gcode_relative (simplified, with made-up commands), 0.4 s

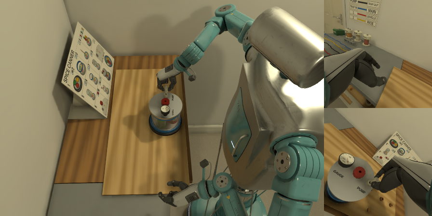R 369 -288 190, 0 0 -100, 100 -5 0, 4, tips 15 33 124, 16 59 125, 7 45 63. L 376 162 150, 62 -53 -57, -64 -76 0, 20, tips 15 -23 124, 15 -71 125, 7 -43 74. Base. Camera 385 593 1180, 0 -62 -79, -100 1 -1

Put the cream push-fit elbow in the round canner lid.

T1 G91 G1 X1.1 Y0.0 Z-3.4 A0.0 B0.0 C-2.6 S0.4
T2 G91 G1 X0.0 Y0.0 Z0.0 A0.0 B0.0 C0.0 S19.7
